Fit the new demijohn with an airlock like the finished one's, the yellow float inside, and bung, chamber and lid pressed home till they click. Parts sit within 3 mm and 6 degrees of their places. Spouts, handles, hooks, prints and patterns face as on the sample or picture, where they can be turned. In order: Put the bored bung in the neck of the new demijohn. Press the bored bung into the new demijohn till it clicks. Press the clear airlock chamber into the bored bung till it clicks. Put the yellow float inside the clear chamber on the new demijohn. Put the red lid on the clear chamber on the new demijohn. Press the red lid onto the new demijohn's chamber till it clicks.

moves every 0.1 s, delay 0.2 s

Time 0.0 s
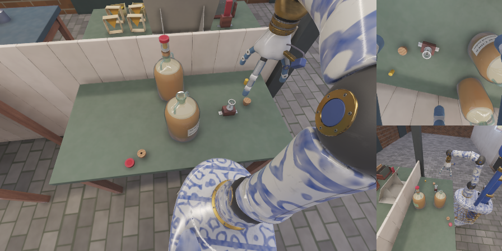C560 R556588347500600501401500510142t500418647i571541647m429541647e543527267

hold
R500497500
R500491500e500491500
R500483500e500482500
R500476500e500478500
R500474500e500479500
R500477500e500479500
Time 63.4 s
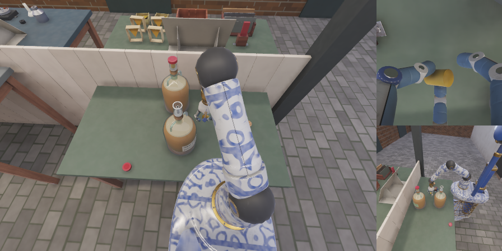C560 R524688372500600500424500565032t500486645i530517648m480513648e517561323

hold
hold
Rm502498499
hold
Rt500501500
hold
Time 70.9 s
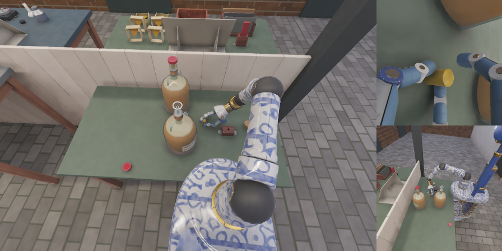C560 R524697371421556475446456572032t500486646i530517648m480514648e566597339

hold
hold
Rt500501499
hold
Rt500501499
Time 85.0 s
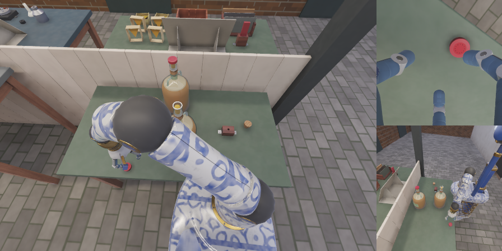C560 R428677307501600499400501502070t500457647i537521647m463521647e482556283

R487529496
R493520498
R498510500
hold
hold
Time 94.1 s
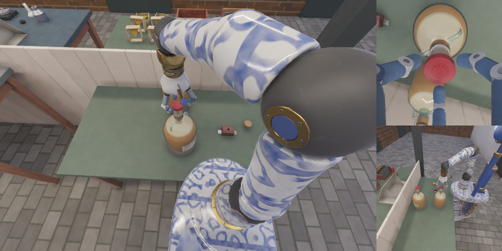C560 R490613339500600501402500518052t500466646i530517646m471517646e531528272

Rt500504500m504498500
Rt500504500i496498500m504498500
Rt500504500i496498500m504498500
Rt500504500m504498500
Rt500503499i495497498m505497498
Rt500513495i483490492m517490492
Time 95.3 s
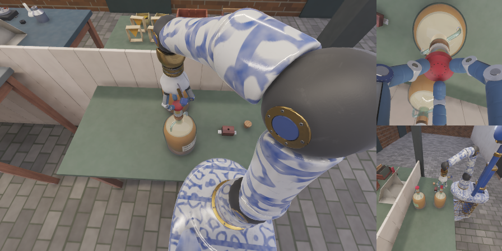C560 R490612339500600501402500518030t500478644i519513644m480512645e531528272

Rt500518491i476485485m525485484
R501505500i475484484m526484483
R501507500
R501509500
R501512500
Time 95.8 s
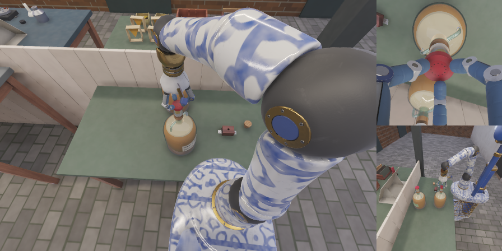C560 R490612339500600501402500518030t500478644i519513644m480513645e531528272

R502513500
R502514500
R502515500
hold
hold
R502517500
R502518500
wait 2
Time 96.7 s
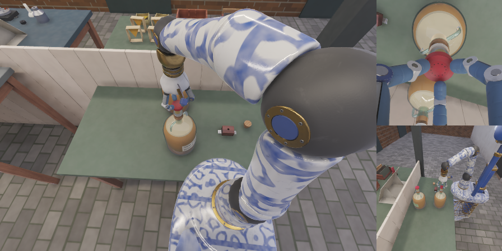C560 R489612340499600502402499518030t500478644i520513644m480513644e531528273

R502511500
R502504500
R502500500
R502498500
R502497500
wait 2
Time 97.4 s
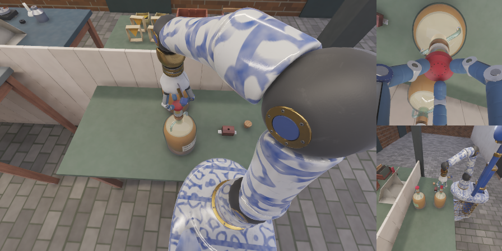C560 R490612339500600501402500518029t500478644i519513645m481513645e531528272

Rt500516492i478486486m523486486
Rt500502498i493494496m508494495
Rt500485502i511505501m489505501
Rt500479502i518509502m482509502
Rt500479502i520511502m479511502
Rt500489501i512507501m487507501
Rt500497500i505502500m495503500
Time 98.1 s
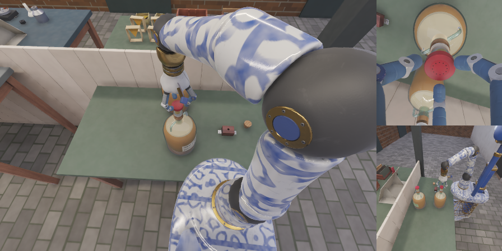C560 R490611339500600501402500518054t500463646i530518646m470517646e531528272

Ri501500500
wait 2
R500497500
R500491500
R502484498
R504476494
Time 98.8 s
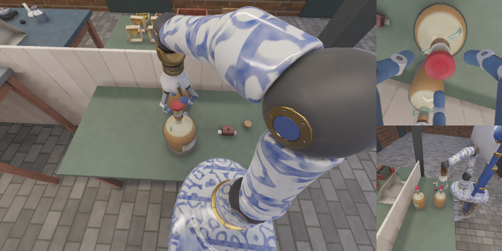C560 R490610339500600501402500518071t500457646i538522646m462522646e531528272

R507473488
R510473484
R510477484
R508484487
R505491492
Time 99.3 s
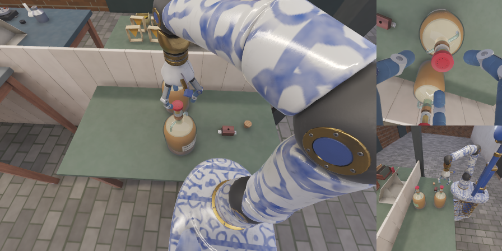C560 R494597333500600502402500518071t500457646i538522646m462522646e537527266

R502496497
hold
hold
hold
hold
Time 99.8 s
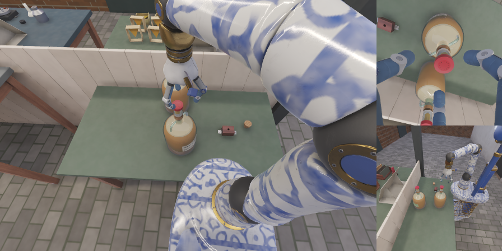C560 R496594330500600501402500518071t500457646i538522646m462522646e541526263

hold
hold
hold
hold
hold
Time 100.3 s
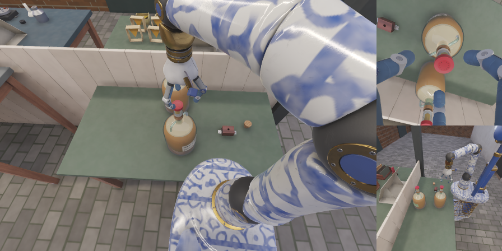C560 R495594331500600501402500518071t500457646i538522646m462522646e540526263

hold
hold
hold
hold
hold
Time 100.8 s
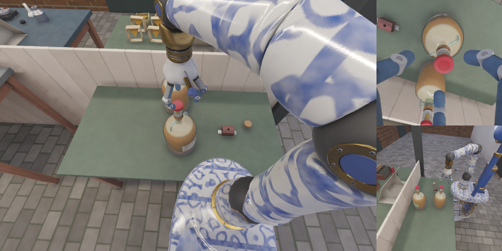C560 R495594331500600501402500518071t500457646i538522646m462522646e540526263

done
